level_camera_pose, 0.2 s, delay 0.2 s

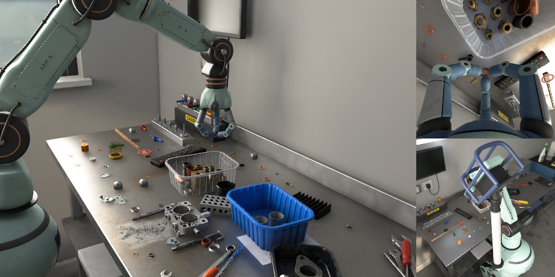R 25 379 1083, 1 100 0, -84 0 54, 15, tips 0 -17 132, 13 7 132, -13 7 132. Base. Camera 488, 0 34 94, 100 -1 0
R506595521501600500416500554015t500500500i500500500m500500500 B500500500

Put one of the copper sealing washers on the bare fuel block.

R506595521501600500416500554000t500503498i496498497m505497497 B500511500
